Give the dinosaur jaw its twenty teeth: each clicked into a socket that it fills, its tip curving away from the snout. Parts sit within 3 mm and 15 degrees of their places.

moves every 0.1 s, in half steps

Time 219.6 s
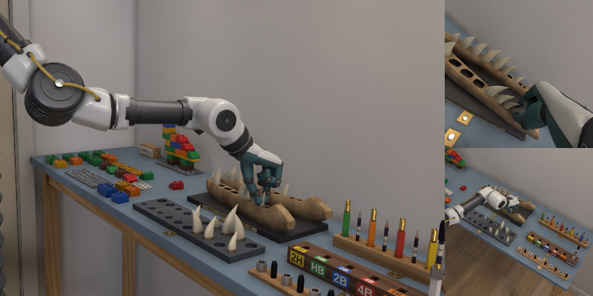C511 R524581512515599497581490558000t514539624i516557626m507544565r490542558l478541552e422525478

R483552493t506536481
R485548494
R491530496
R496512499
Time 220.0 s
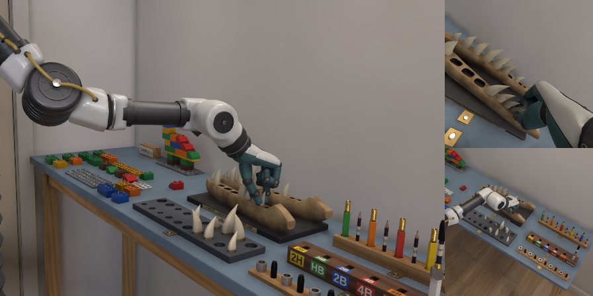C511 R524581512515599497581489558000t514541623i516559626m507545564r490543556l478542551e422525478

R499498502
R501488503
R498486503
R498488503
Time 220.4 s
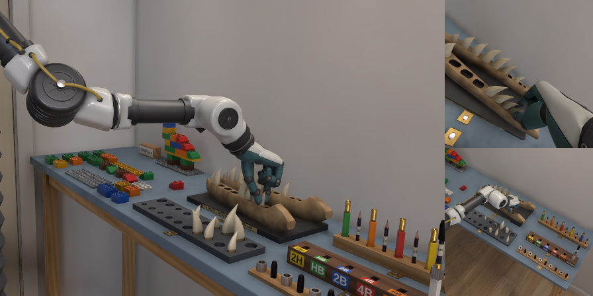C511 R524580512512599496581492558000t515539624i516557626m507545563r490543556l478542551e423525477

hold
hold
R496488502t504529487i506471486
R497486501t501510497i502490497
R497486501t500499500i500501500
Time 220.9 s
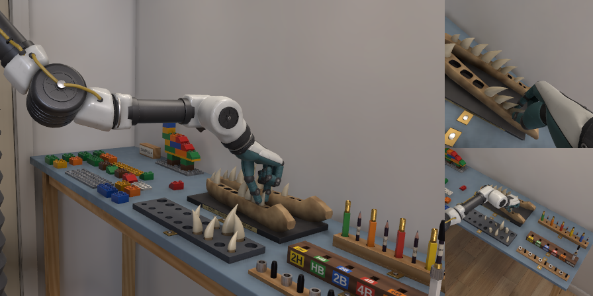C511 R524580512512599496581492558000t515537625i516558626m507545563r490543556l478542551e422525477

R497482501t500497500i500503500
R496472499500504500500t500496499i499505499
R492464494500510500500t501491499i499509499m500500502r500499502l501498502
R488456482497528501500i499506500m500497505r500498506l500499503
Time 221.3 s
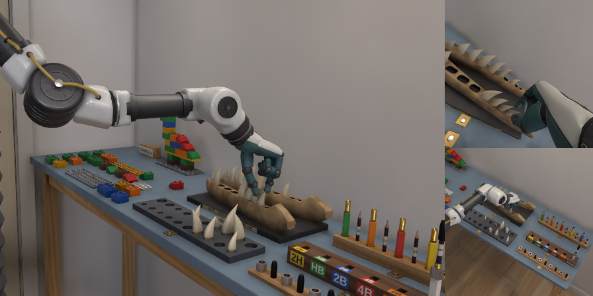C511 R524574512512599496584492554009t515531624i515564625m507545565r490542557l478541552e422525476

R481450468496548499500t500495500m500499507r500499505l501498505
R474462456493568500500m500500503r500499503l500499503
R470480448493578500500m500500502r500500502l501498503
R470498448492582502500m499500502r500500502l501499503
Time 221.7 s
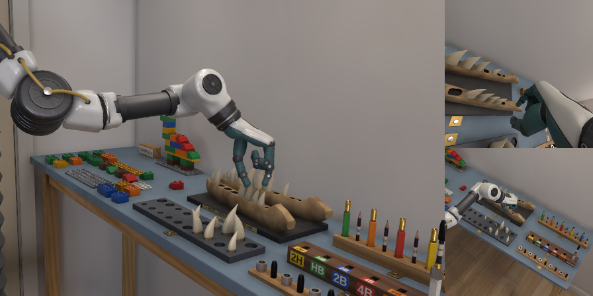C511 R519568503508599487599493511012t515527624i515566626m507543570r490541562l479539557e418528473

R473510450492582502500
R474520449492582504500m500500502r500500502
R473526448492578504500m500500502l500500501
R471534447492566504500m500500502r500500502
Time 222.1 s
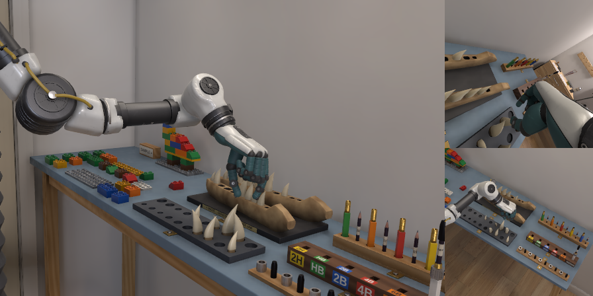C511 R514573492497598481591495458012t515528624i515566626m506543572r490541565l479539559e417529480

R472540452495552504500m500500502r500499501
R479534467498530503500m500501502
R487522484499512502500
R493510496
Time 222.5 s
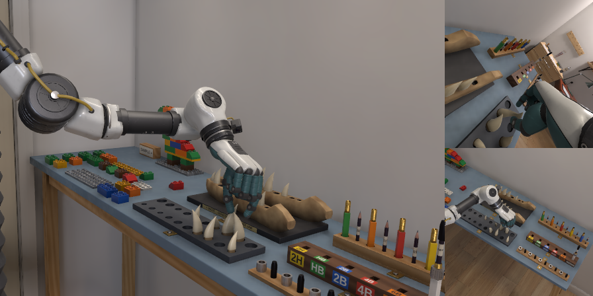C511 R511579486492598481582495442013t515528624i515566626m506544574r491540566l479539559e418529482

R496502499
hold
hold
R498506499
R498518499
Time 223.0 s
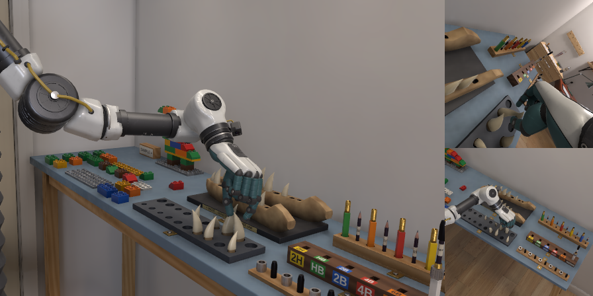C511 R511581486492598480582495442013t515528624i515566626m506544574r491540566l479539559e417529482

R498526499
R500526500t500504501i500494500
R499520502
R496510502t501504500i501493499
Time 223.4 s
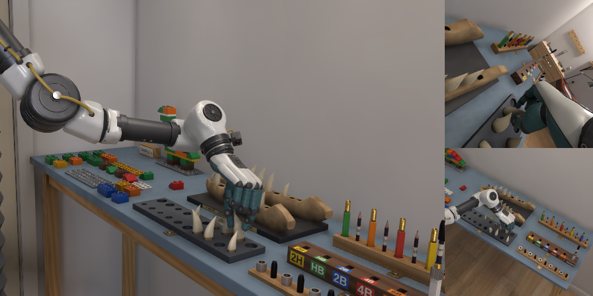C511 R511586486492598480582495443007t515531625i515561626m506544574r491540566l479539559e418529484

Rt500506500i501493500
R496498499t500506500i501494500
Rt500502499i500498499
Rt501506498i501494497m500500498r500500499l500501499
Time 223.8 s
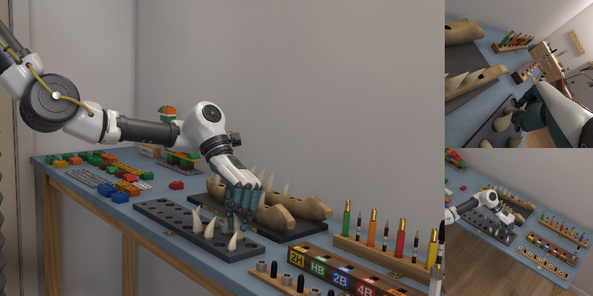C511 R511586486492598480582495443004t515532625i516559626m506544574r491540566l479539559e417530485

Rt501510496i502490495m500500497r500500497l500500498
Rt501511496i502489496m500500497l501500497
R497494501t501512496i502489496m500500497r500500497l501501497
R497476501m500500497r500500497l501501497
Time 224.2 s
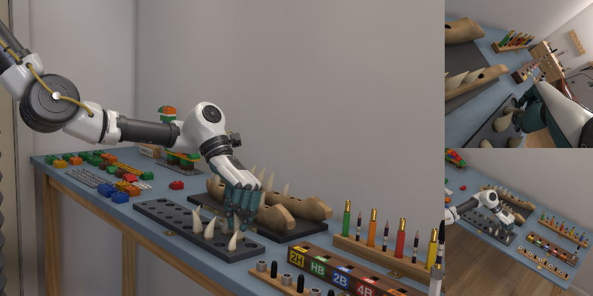C511 R511586486492598480582495443003t515533624i516558625m506544570r491540562l479539556e417530484

R499454502500498500500m500500497
R498428506500490500500m500500497r499500497l500500498
R497412515500480500500
R496400538498458499500t502511497m500500497r500501497l500500498
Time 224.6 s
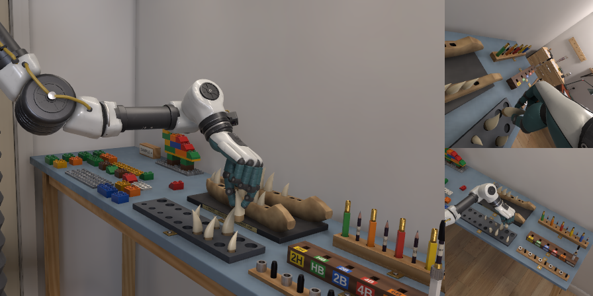C511 R511573488494598480587495451003t515533624i516558625m507544567r490540559l479540553e417530480

R495400564500436500500
R493418582500422500500m500500497r500501498l500501499
R492442591500418500500
R492470594500416500500
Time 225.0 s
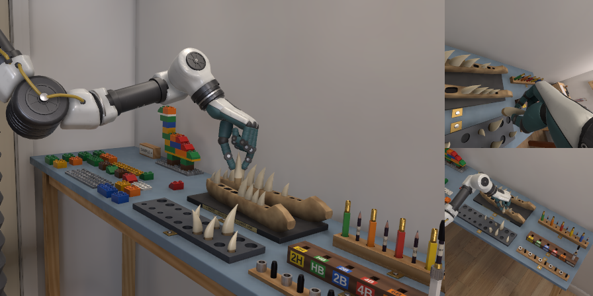C511 R510558504505598479600495501003t515533624i516558625m507544564r490541557l479541552e415531475

R494490598501416498500m500501498r500501499l500501499
R496514599503418499500
R498532603503420499500
R500546597503436499500r499501499
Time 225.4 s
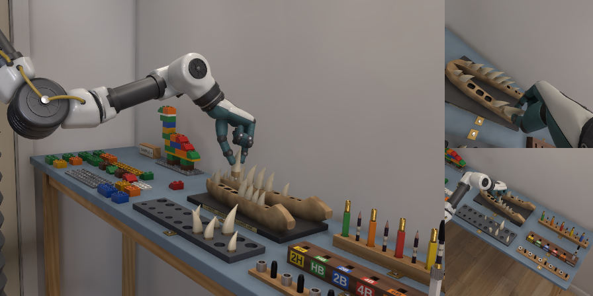C511 R510562524516598485584495554003t515533624i516558625m507545562r490542556l478542551e414531478

R502554583501452498500
R501548556500472500500
R499536530500488500500
R497522512
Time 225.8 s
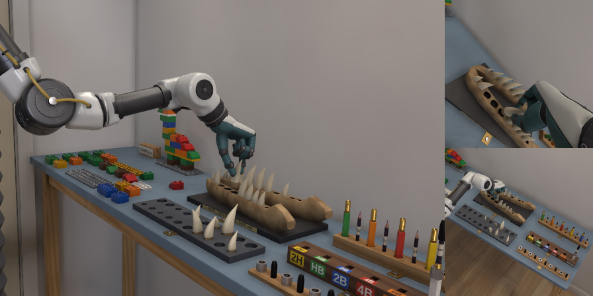C511 R511571534518598488573495568003t515533624i516558625m507545562r490543556l478542551e414532487

R498512503
hold
hold
hold
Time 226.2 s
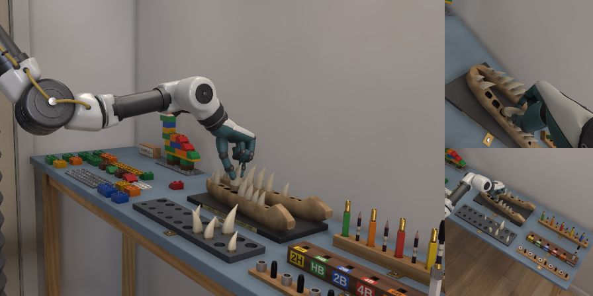C511 R511573534518598488574495567003t515533624i516558625m507545562r490543556l478542551e414532488

R496498502499506497500t503512497
R494498501498510496500
R494502501499510497500
R497502501
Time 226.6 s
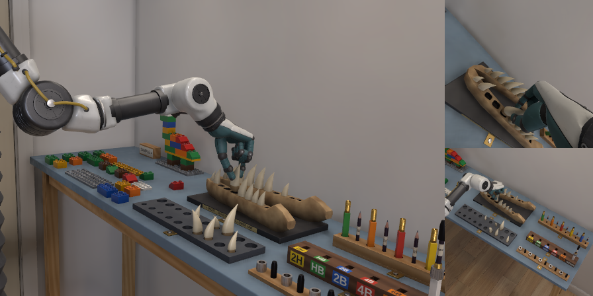C511 R511573535519597487577493563003t516534624i516558625m507545562r490543556l478542551e413533489

R498508499
R498508499
R496506499
hold
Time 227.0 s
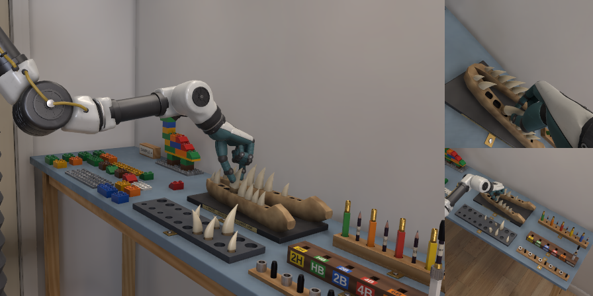C511 R511575534519597487577493563003t516534624i516558625m507545562r490543556l478542551e412533489

hold
R497494501
R497488501
R497484501
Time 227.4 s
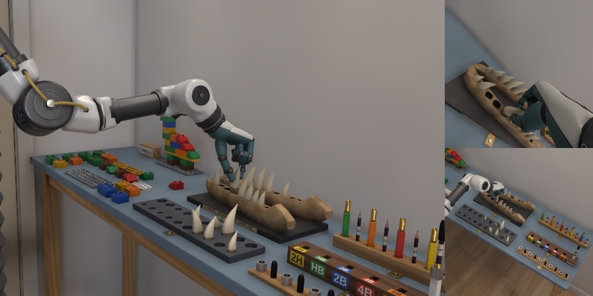C511 R511574534519597487577493563003t516534624i516558625m507545562r490543556l478542551e412533489

R497486501
R497490501
hold
hold
hold
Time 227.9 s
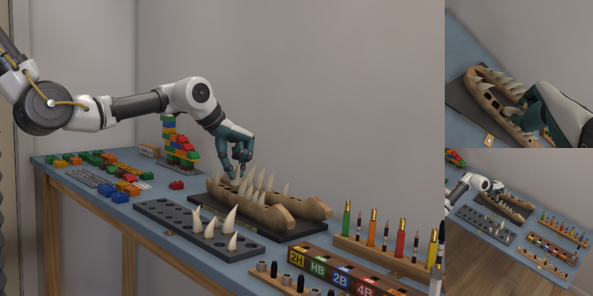C511 R511573535519597487577493563003t516533624i516558625m507545562r490543556l478542551e413533489

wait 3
R498496499496494502500
R498498499493488503500
R498500499494490501500
R497504501497494501500
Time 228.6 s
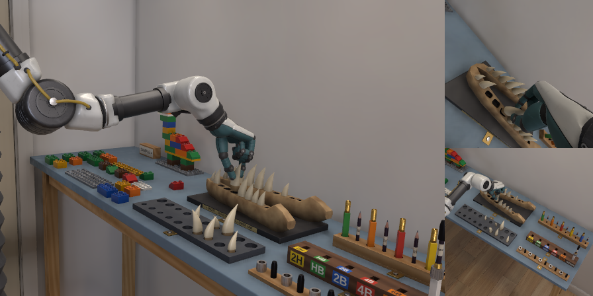C511 R511573534519597485574496568003t516533624i516558625m507545562r490543556l478542551e414532489

R497506501
R497508501500500500500
hold
hold
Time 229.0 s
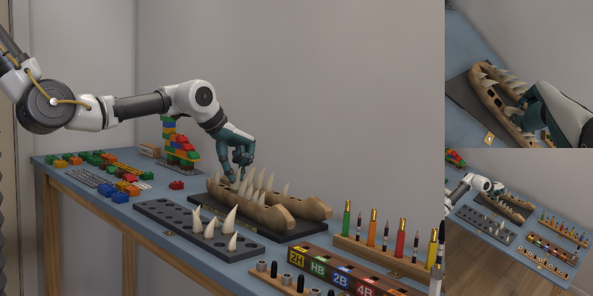C511 R511575534519597485573497568003t516533624i516558625m507545562r490543556l478542551e414532490

hold
R497508498500508500500t501516495i502486495m500500501r500500501
R494520498500514500500t503528488i505474488m500499502l500500501
R492530497500512500500t505539479i508463478
